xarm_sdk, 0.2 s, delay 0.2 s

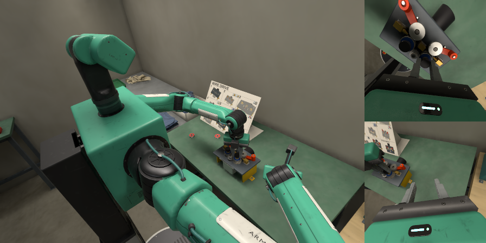R 490 -302 219, 63 39 -67, 52 -85 -1, 50. L 501 -67 134, 0 0 -100, 55 -84 0, 24. Base. Camera -4 -575 851, 37 74 -56, 82 -54 -18
right.set_servo_cartesian([489.7, -301.6, 218.7, -179.2, -47.6, 31.0])
right.set_gripper_position(385)
left.set_servo_cartesian([501.4, -67.0, 134.1, 180.0, 0.2, 33.1])
left.set_gripper_position(187)
base.move(0.0, 0.0, 0.0)

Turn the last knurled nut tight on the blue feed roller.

right.set_servo_cartesian([489.7, -301.8, 218.6, -179.2, -47.6, 30.9])
left.set_servo_cartesian([501.4, -67.0, 134.2, 179.5, 0.3, -15.6])
left.set_gripper_position(107)
base.move(0.0, 0.1, 0.0)
